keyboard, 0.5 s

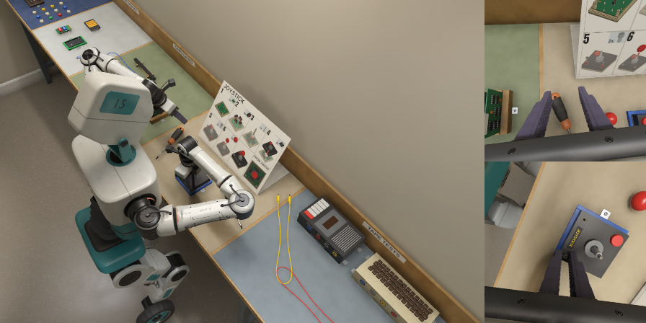R -143 1435 938, 0 100 0, 54 0 84, 14. L -210 1351 1236, 40 88 25, 68 -10 -73, 50. Base. Camera 1483, 4 80 60, 100 -5 0

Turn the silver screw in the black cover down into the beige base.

R> q58
